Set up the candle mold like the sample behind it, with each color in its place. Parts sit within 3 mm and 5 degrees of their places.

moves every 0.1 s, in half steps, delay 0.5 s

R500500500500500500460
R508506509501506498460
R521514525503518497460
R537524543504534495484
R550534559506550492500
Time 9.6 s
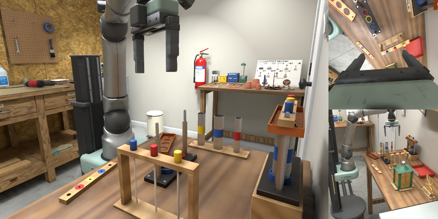C514 R494513363499600491560494420110e456477446

R555538565506562489500
R555536563504566488500
R553534558504566488500
R551534554503566487500
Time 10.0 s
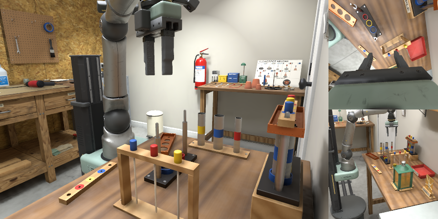C514 R497515366499600492551494414055e455477447

R550532553500568487500
R545532552499568486500
R546532551499566486500
R546530551497566487500
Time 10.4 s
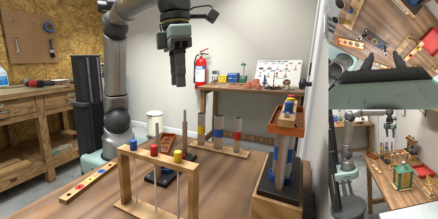C514 R509523380505600495507495400055e455475455

R548532549493568489500
R546534551492568488500
R548536552490566490500
R550540556491566492500
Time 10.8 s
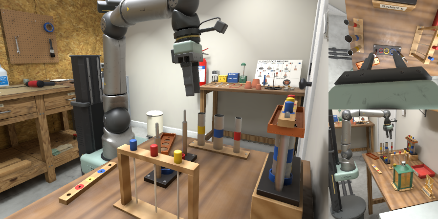C514 R520531391511599491457497410055e452474462

R551542557491562492500
R548542555492554494500
R539536544494538495500
R526528531497518497500
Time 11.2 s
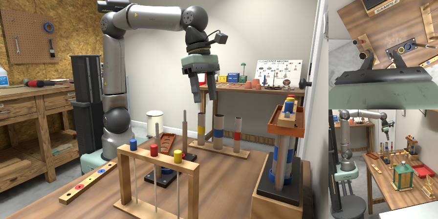C514 R530538402512597479418498443055e450474468

R512516517
hold
R500500500
hold
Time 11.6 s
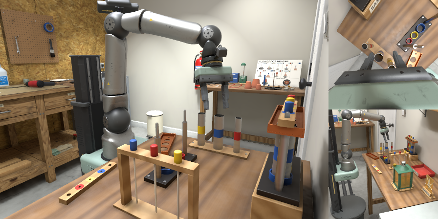C514 R542548415505595468401500484055e456475465

hold
R500514497
R501536493
R502546494
R501544498
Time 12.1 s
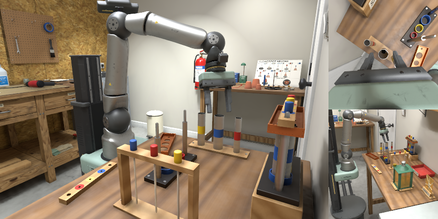C514 R544550418505595468401500486055e457475464

R500528500
R500512500500502500500
R500502500
R500500500500500500460
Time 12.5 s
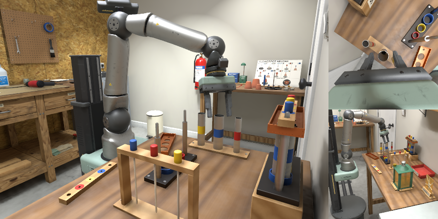C514 R544556417505595468401500486055e459475462

R500500500500500500460
R500500500500500500460
hold
hold
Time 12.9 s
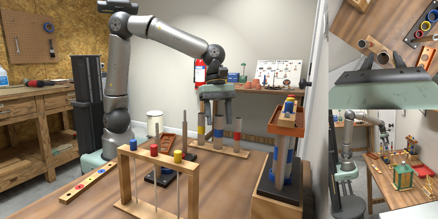C514 R544560417504595468401500487055e460475462

R500492500
R500482500
R500472500
R500466500
R490466487
R471472466
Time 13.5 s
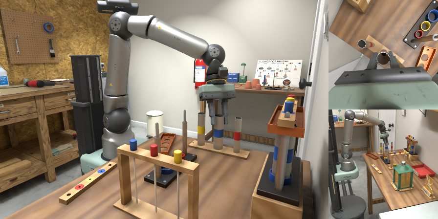C514 R544560417504595468401500487031e460475462

R450482444
R434490429
R426494419
R422498419
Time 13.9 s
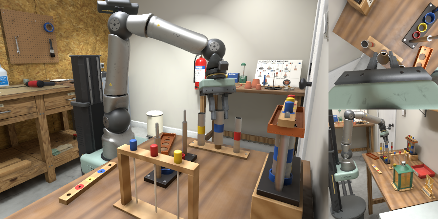C514 R544554416505595468401500487031e458475463

R421502420
R418502423
R416506432
R415508439
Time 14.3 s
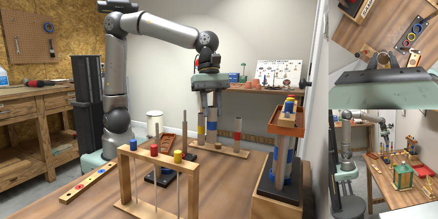C514 R532550403505595468401500487031e452474467

R428510459
R449510484
R471508497
R487508500
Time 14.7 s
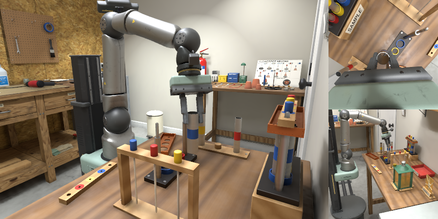C514 R516550388505595468401500487031e450474468

R497506500
hold
hold
hold
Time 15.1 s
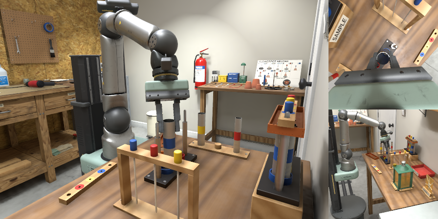C514 R501553379505595468401500487031e447474469

R502506501
R502512501
R500518500
R500522500
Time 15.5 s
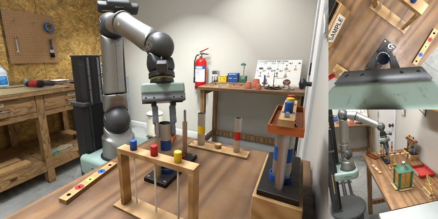C514 R499554379504595468401500487031e447474470

R500518500
R500510500
hold
hold
hold
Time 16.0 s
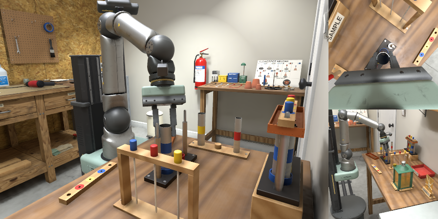C514 R499557379504595468401500487031e448474469

R500500500500500500513
hold
hold
hold
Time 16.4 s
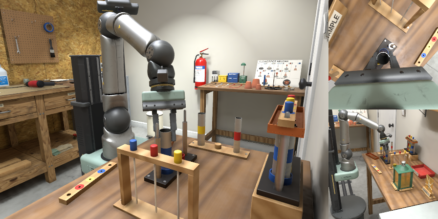C514 R499559379504595468401500487031e448474468

R502488501
R502464501
R500446500
R500442500
R512448517
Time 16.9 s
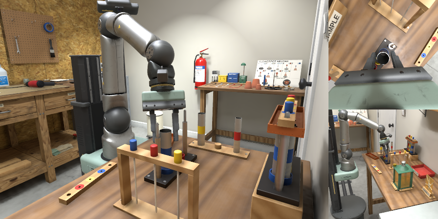C514 R499559379504595468401500487044e448474468

R529460544500504500500
R544470567500506500506e496502530
R555476581502508501500
R559482589502510501500
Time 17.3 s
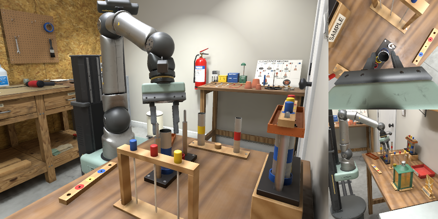C514 R499552379504595468401500487044e447474470

R561488590500510500500
R562498592503512500500
R562506592503512500500
R556518587503510500500
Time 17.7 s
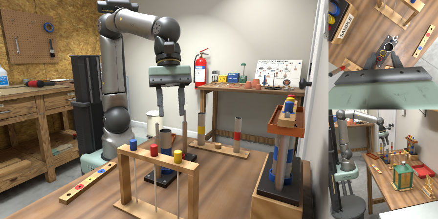C514 R507542390503595468400500490049e445474477

R551532580501508498500
R540540558
R522540530500502500500
R508530512
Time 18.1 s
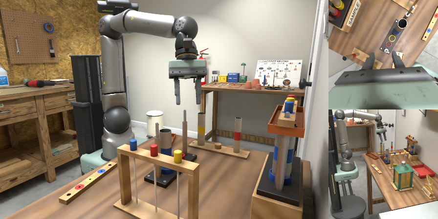C514 R520540410500595468400500499050e445474478

hold
hold
R498500499
hold
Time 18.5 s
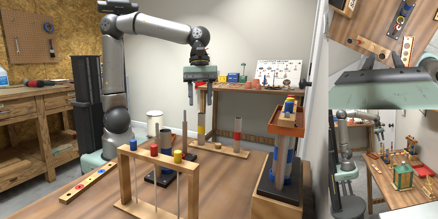C514 R530546425499595468400500504050e448474476

R500512497
R499534494
R499546494
R500542497
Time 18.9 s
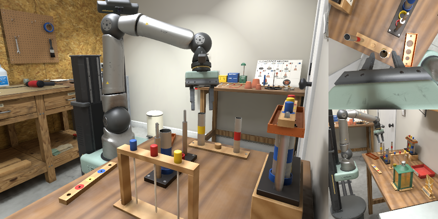C514 R531550426499595469400500504050e449474475

R500530500
R500514500
hold
hold
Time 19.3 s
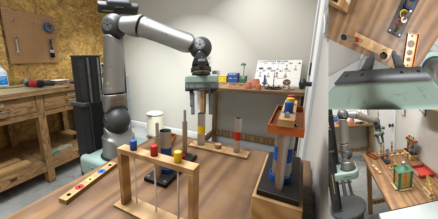C514 R531555425499595469400500504050e449474474

R500500500502500501460
R500500500502500501460
R500500500500500500462
hold
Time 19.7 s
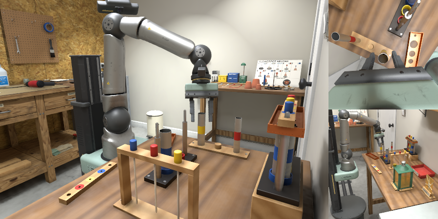C514 R531560425499595469400500504050e451474472

R500494500
R500484500
R500472500
R501466498
R499462486
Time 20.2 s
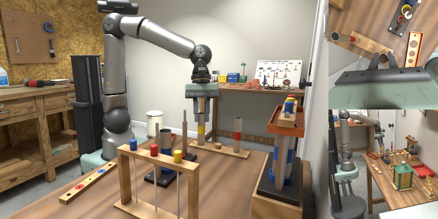C514 R531560425498595469400500504025e451474472

R497458466
R493458442
R487462420
R479470406
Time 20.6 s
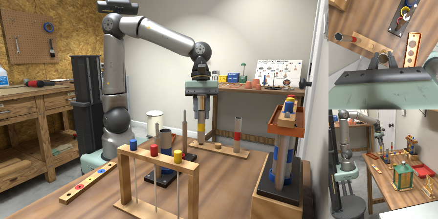C514 R531557425499595469400500504025e450474473

R469478402
R455492409
R442510419
R433526440
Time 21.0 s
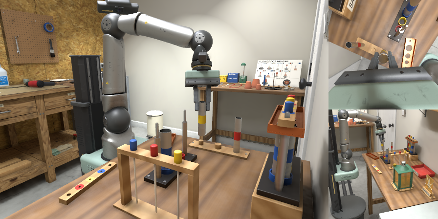C514 R529547416498595469400500504025e450474471

R429538463
R439538484
R455530495
R474520500
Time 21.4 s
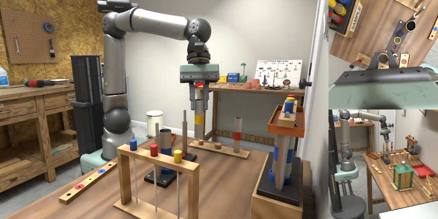C514 R521544395499595469400500504025e451474468

R492512501
R499508502
hold
R500500500
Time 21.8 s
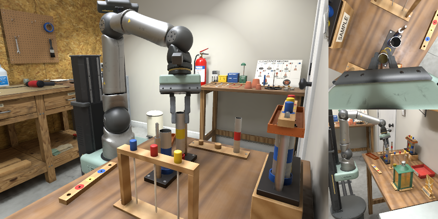C514 R507551388499595469400500504025e448474471

hold
hold
R500506500
R500512500
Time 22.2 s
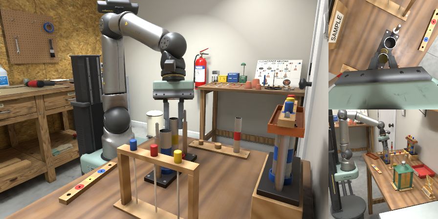C514 R505554388498595469400500504025e448474472

R500518500
R500522500
R500518500
R500510500
hold
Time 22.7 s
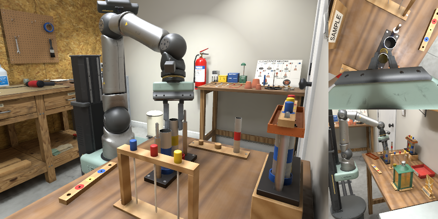C514 R505555388498595469400500504025e448474472

hold
hold
R500500500500500500513
hold
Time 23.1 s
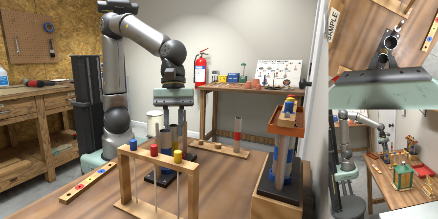C514 R505559388498595469400500504025e449474470

hold
hold
R500488500
R500468500
R499452502
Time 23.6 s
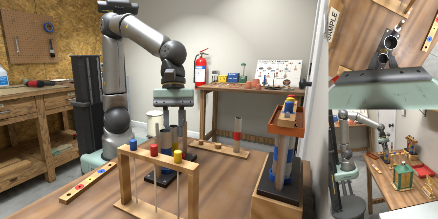C514 R505559388498595469400500504037e449474470

R500444500
R513450506
R536464513
R561478524
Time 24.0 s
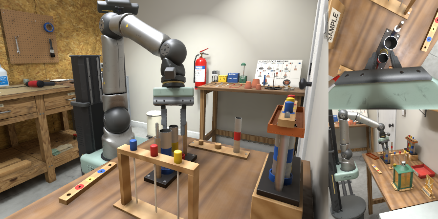C514 R505557388498595469400500504038e448474470

R583486531500502500500
R590492535500510500506
R589496536500522500500
R585498535498530499500
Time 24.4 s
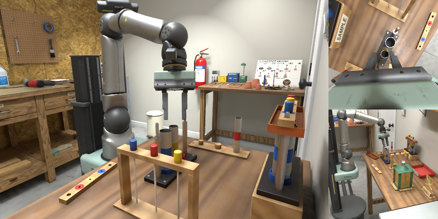C514 R507546389499595469400500504038e447474473

R577502532498534499500
R571506530500534500500
R571508530500534500500e558520444
R571512530497534500500
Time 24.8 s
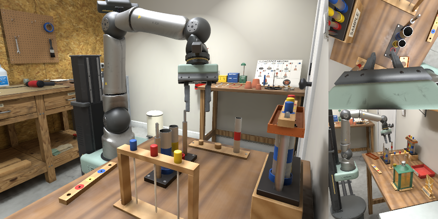C514 R525543396496595469400499510044e452474466

R570520528497532500500
R559526525500522500500
R537526515500512500500
R518520507
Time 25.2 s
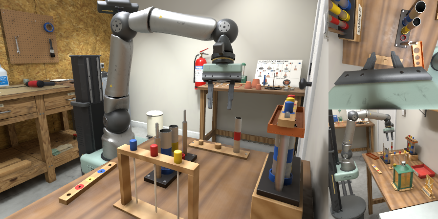C514 R542544403489595471406499535044e463477455

hold
hold
hold
R497524497501500498500
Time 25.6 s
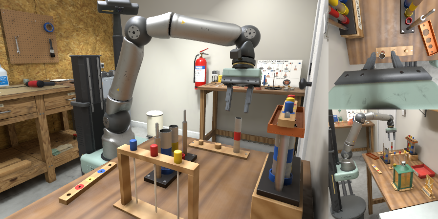C514 R556549409482594473415499553044e479483445

R494544495
R497546495
R500538500
R500522500
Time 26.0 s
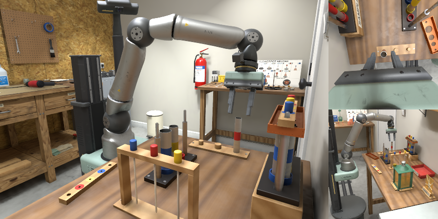C514 R557550409482594473415500553044e479484445

R500506500
hold
R500500500500500500460
R500500500500500500460
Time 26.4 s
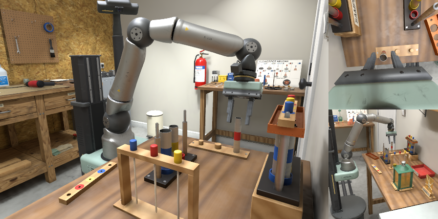C514 R556558408483595473416500554044e480484444

R500500500500500500471
hold
R500498500
R500490500
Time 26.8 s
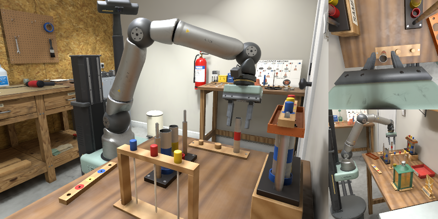C514 R556560409483595473416500554029e480484444

R500478500
R500468500
R500462497
R490456484
R477452468
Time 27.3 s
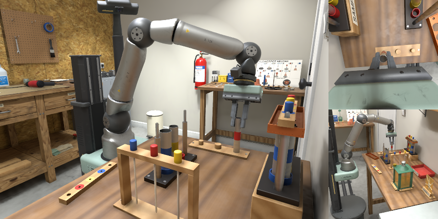C514 R556560409483595473416500554019e480484444

R459452452
R446452443
R433462443
R422474450
